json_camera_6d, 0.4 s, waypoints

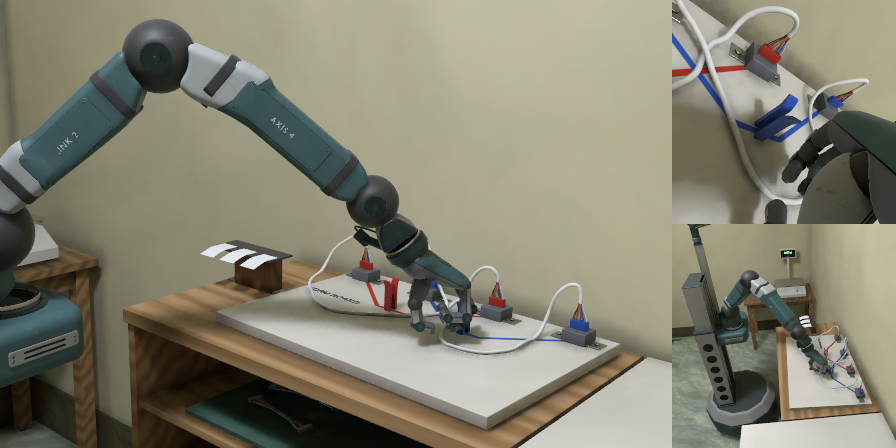R 161 167 1305, 1 99 12, 97 -4 24, 10, tips 17 29 107, 18 65 108, 6 43 75. Base. Camera 505, 2 -97 -24
{"arm": {"position": [0.161, 0.167, 1.305], "rotation": [-0.244, -0.110, 0.963, 0.970, -0.038, 0.242], "gripper": 0.010, "thumb": [0.017, 0.029, 0.107], "index": [0.018, 0.065, 0.108], "middle": [0.006, 0.043, 0.075]}, "base": [0.000, 0.000, 0.000]}

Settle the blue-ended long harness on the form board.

{"arm": {"position": [0.161, 0.186, 1.311], "rotation": [-0.247, -0.109, 0.963, 0.969, -0.041, 0.244], "gripper": 0.002, "thumb": [0.017, 0.034, 0.106], "index": [0.019, 0.059, 0.107], "middle": [0.006, 0.043, 0.075]}, "base": [0.000, 0.000, 0.000]}
